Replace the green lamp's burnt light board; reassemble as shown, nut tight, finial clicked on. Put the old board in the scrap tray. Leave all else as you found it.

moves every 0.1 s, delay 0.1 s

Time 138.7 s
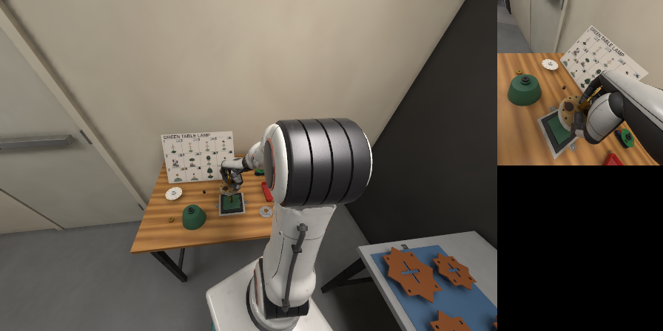C543 R476658382486599492433497574008t525545655i526586657m509564589r486560579l469559572e518533287

Rt501506498i501493497
Rt500504498i500495498
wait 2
R500494499
R500488499
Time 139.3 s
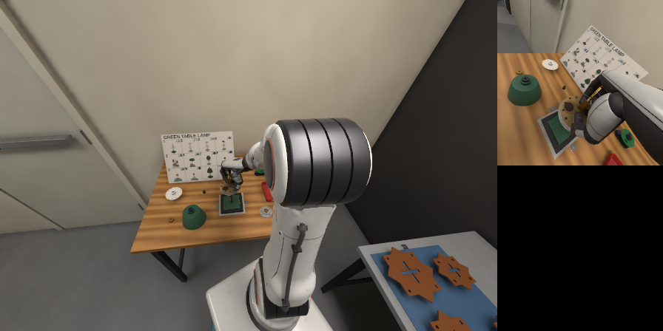C543 R476658382486599492433497574009t524545654i525586657m509564589r486561579l469559572e518533287

R501485499t501506498i501494497
R501486499t501504498i501495497
R500487499t501506498i501494497
R500486500t501505498
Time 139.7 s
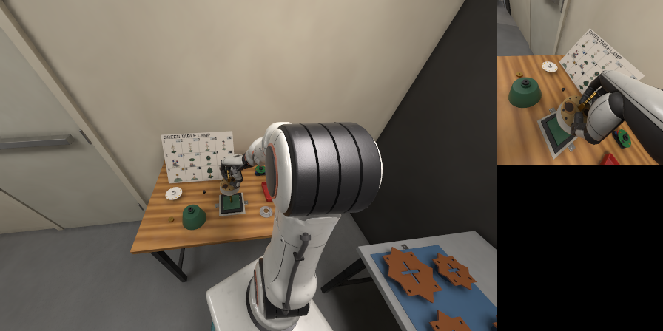C543 R476653382486599492433497574008t524545654i525586657m509564589r486561579l469559572e518533283

R500486500t501504499i501495498
R500486499
R500486499
R500485499
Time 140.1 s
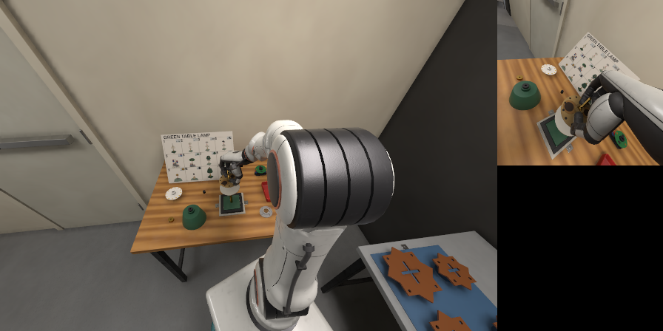C543 R476647382486599492433497574009t525545654i525586657m509564589r486561579l469559572e519532279

R500484499
R501481500
R500475500
R500469499
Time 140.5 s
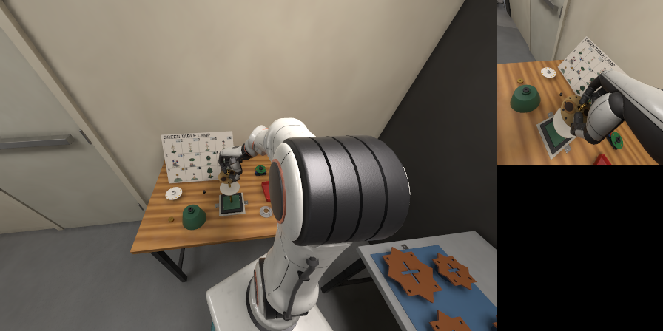C543 R476640382486599492433497574009t525545655i525586657m509564589r486561579l469559572e519532276

R500465499t500505498i501494498
R502466500499499500500t500506497i501493497
R511471504499497500500t500508497i501492497
R521477508500495500500t501509497i502492496
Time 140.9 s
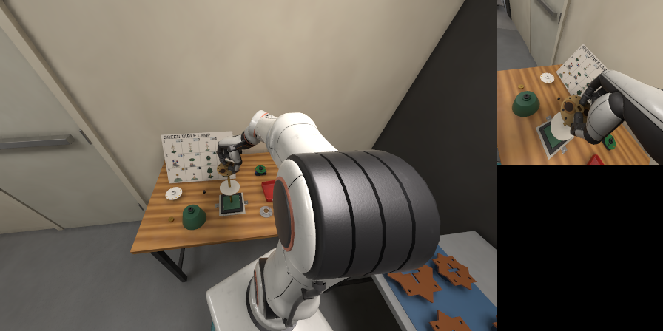C543 R476626382486599492433497574008t524545654i525586657m509564589r486561579l469559572e519532270

R535486513500494500500t501510496i502491495
R545494516499493500500t502511496i502490495
R550502518499493500500
R549508518499494500500
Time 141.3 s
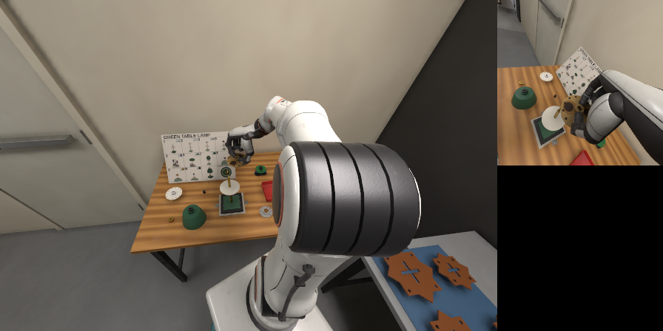C543 R490619387487599491427496568008t524546654i526585656m509564589r486561579l469559572e519532276

R548514518500495499500
R548519517500495499500
R545523516499495499500
R543528515500496499500
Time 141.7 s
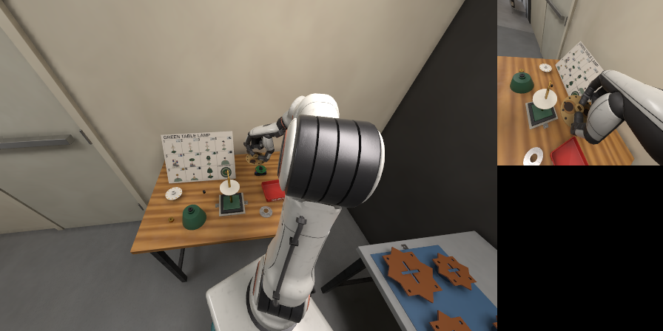C543 R510624395487599490422496562007t525546654i525585656m509564589r486561579l469559572e523534290

R539532514500496499500
R536535512500496499500
R532540511500496499500
R528543509500496499500
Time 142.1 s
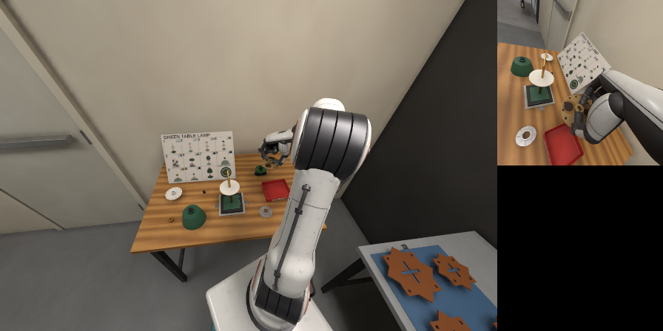C543 R528638401488599488418497557007t525546654i525585656m509564589r486561579l469559572e531539305

R524546508501497499500
R519547506501497499500
R515549504501497499500
R511549504501498499500
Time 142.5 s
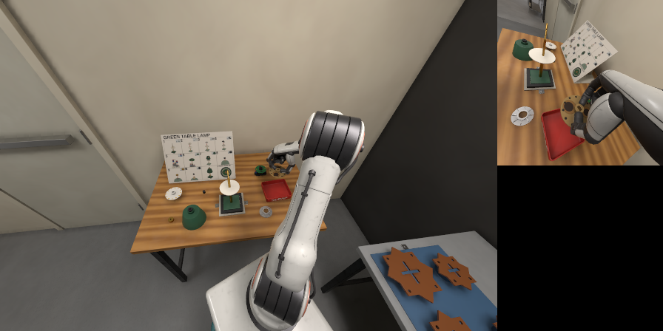C543 R538658405489598487415497552007t525546654i525585656m509564589r486561579l469559572e540547319

R507547502501499499500
R504543500501499499500
R502531499
R500519499
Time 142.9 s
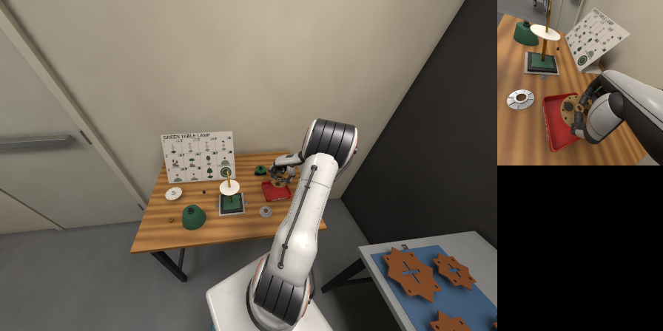C543 R542678406489598487413497549007t525546654i525585656m509564589r486561579l469559572e545556328

R500508499
R499502499
Rt501509497i501492497
Rt501505498i501495498
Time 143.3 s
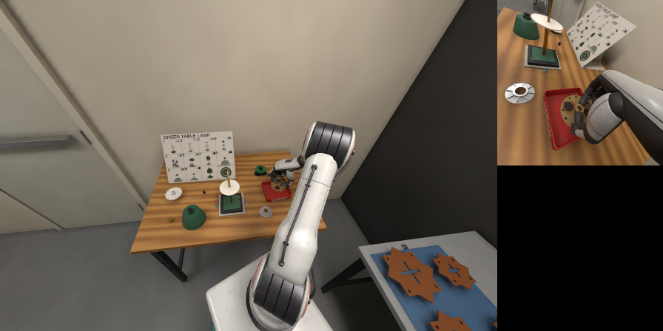C543 R542684407489599487413497549007t525546654i525585656m509564589r486561579l469559572e546559330

Rt501504498i501496498
Ri501496498
hold
hold
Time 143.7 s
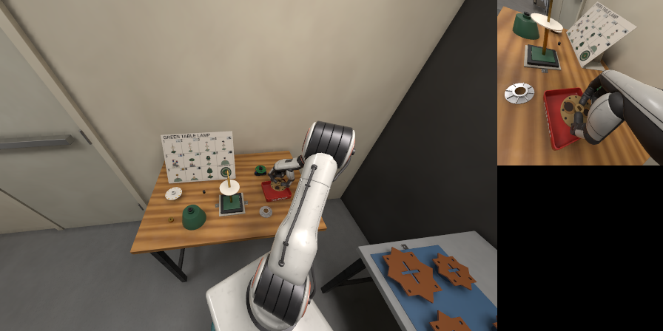C543 R542684407490599487413497549008t525545654i525586657m509564589r486561579l469559572e546558330

hold
hold
hold
R499498499
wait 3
R495505497
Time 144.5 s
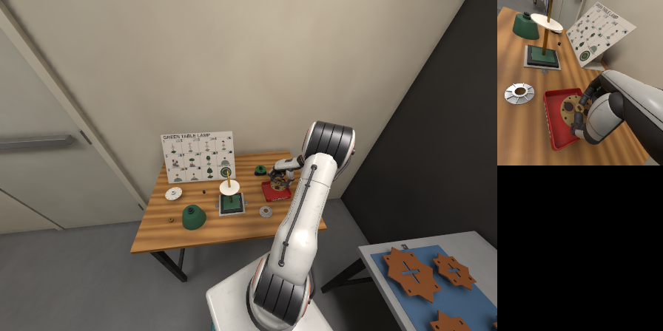C543 R542684407490599488413497549008t525545654i525586657m509564589r486561579l469559572e546558330

R492512495
R493517496
R497517498
R499517499
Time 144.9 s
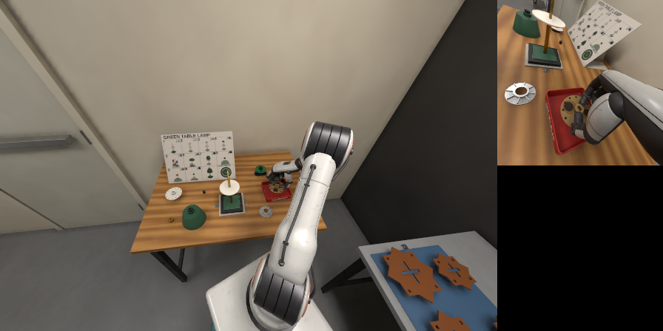C543 R540688406490599487413497549008t525545654i525586657m509564589r486561579l469559572e546559332

R500516499t500505498
R500511499
R500506499t500506498i501494498
R500504499t500505498i500495498
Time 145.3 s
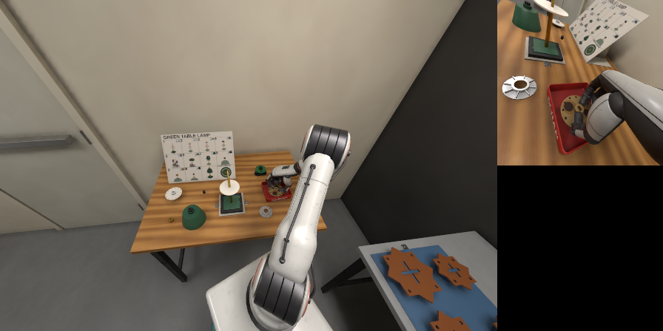C543 R540695405489599487413497549008t525545654i525586657m509564589r486561579l469559572e547563334

R500504499
Ri501495498
hold
hold
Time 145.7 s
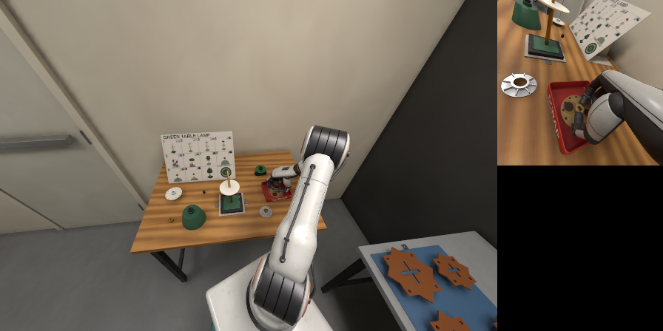C543 R540697405489599487413497549008t524545654i525586657m509564589r486561579l469559572e548564335

R499500499
R499501499
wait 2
Rt500503499i500497499
Rt500500501i500499500
Rt500499500i500501500
R500501499t500498500i500502500
Rt500497500i500503500
Rt500497500i500503500
Rt500495501i500504500
Rt500495501
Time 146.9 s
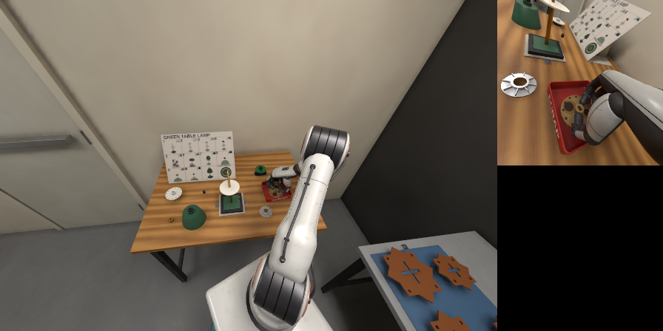C543 R540697406490599488413497549012t524543653i525589657m509564589r486561579l469559572e548564335

Rt500495501
hold
R499496499t499497501
R499489499i500499500
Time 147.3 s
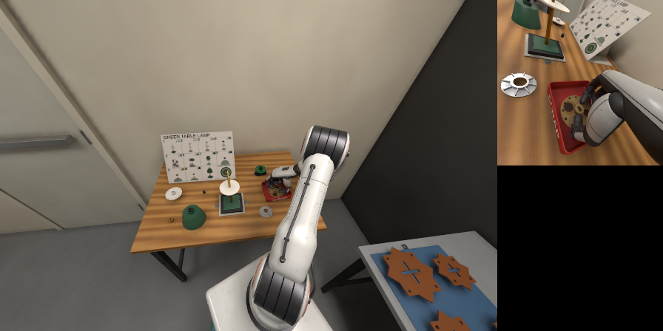C543 R540697406490599488413497549018t524539653i525592657m509564589r486561579l469559572e548564335

R500477499t500501500i500501500m500499503r501499502l500499502
R500466499t500503500i499501500m500499508r500499505l499499504
R498456499t500499500i499505500m500499508r500498505l500497508
R495450499t500498501m500500509r500498509l500499506
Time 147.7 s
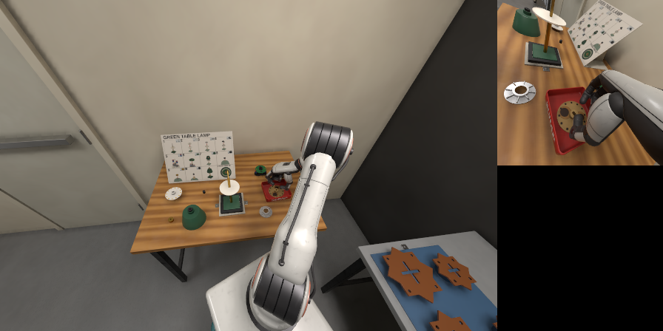C543 R540686405490599488413497549017t524539654i525592657m509563594r486559583l468558575e546559331

R489447499m500500508r499499506l501499503
R483448498m500499507r499500505l501500502
R476452498r499500503l501500502
R470455497r500500503l501500502
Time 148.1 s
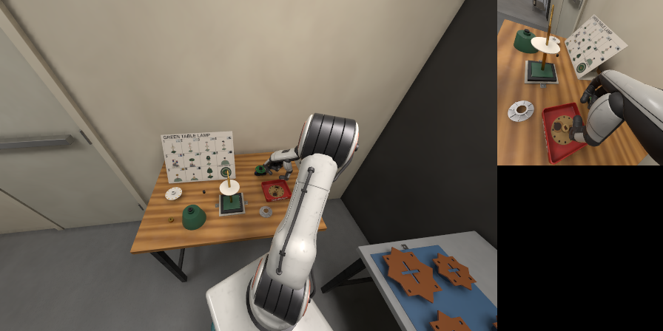C543 R535664405490599489413497550021t524536655i524596657m509562604r486558590l469557580e540549322

R464459497m500500501r500500503l500500502
R459463497r500499502l500500502
R455467496
R453472496l501499502
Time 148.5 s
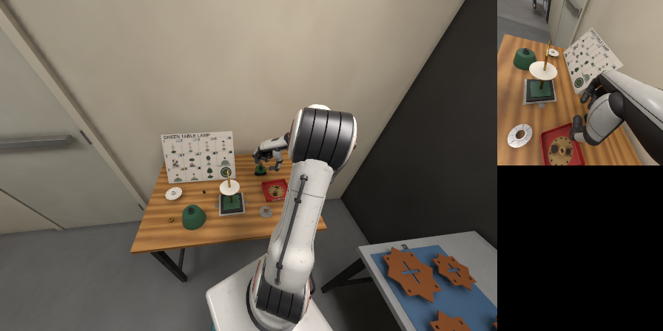C543 R518647404491599488413498550021t524536655i524596657m509561605r486557593l469557583e531542312

R452476496
R450479496
R448482496
R448487496
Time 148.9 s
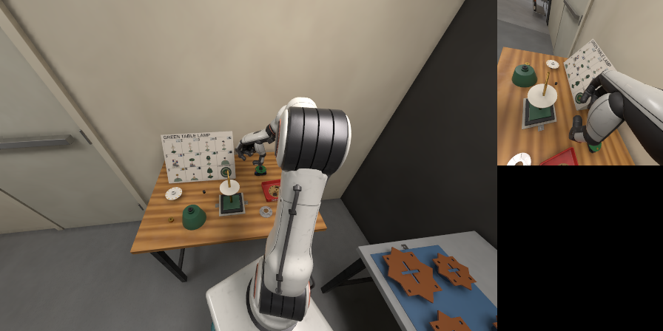C543 R497637403491599488413498550021t524536655i524596657m509562605r486557594l470556584e524538305

R447490495
R447492495500501502500
R447494495500505502500
R447497495501510501500
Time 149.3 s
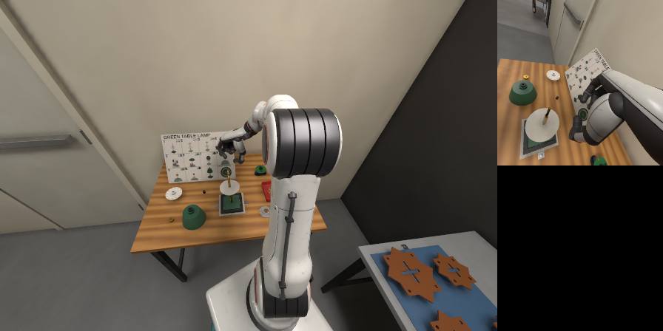C543 R474633401490599487414498551021t524536655i524596657m509562605r486557594l470556584e518536301

R447500495501514501500
R447503495501517501500
R449506495501518501500
R453508495502517501500
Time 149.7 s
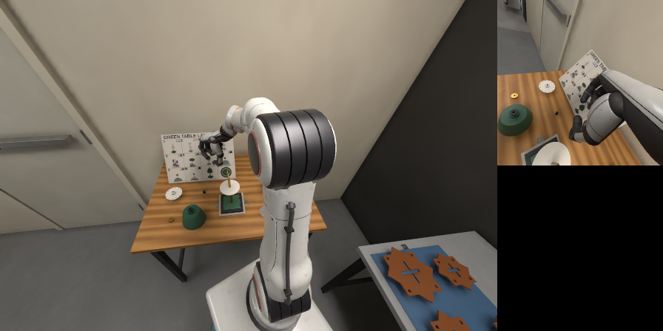C543 R451634399488599489427499568021t524537655i524596657m509562605r486557594l470556584e514535296

R457510495502516501500
R463510496501514501500
R467511497501513500500
R469511497501512500500
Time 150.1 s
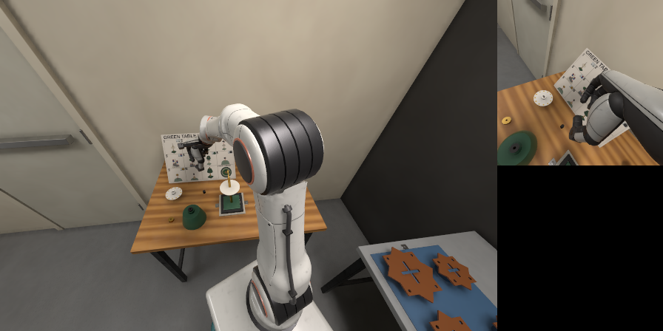C543 R433639398486599492444498583021t524537655i524596657m509562605r486557594l470556584e509535295

R472511497501511501500
R475513497501510501500
R477513498501510500500
R477514497501511500500
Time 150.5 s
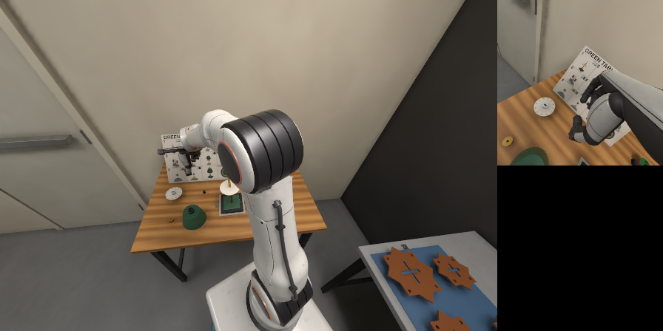C543 R420644397484599495458498591021t524537655i524596657m509562605r486557594l470556584e504537297

R478514498501511500500
R479517497501511500500
R479518498501511500500
R479520498501512500500
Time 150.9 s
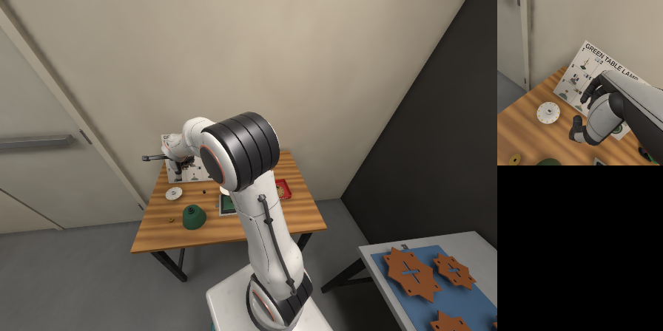C543 R410651396484599498474498596021t524537655i524596657m509562605r486557594l470556584e496539300

R478526497500515500500
R476532497500517500500
R477540497501519500500
R481546497501520500500
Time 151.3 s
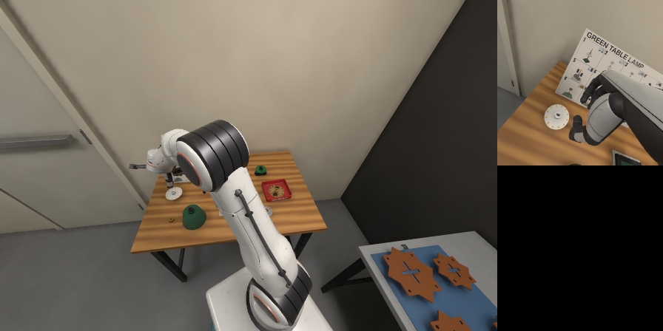C543 R400663395484599501496498600021t524537655i524596657m509562605r486557594l470556584e485545305

R487547497501516500500
R494544498501510500500
R499529499
R501514500
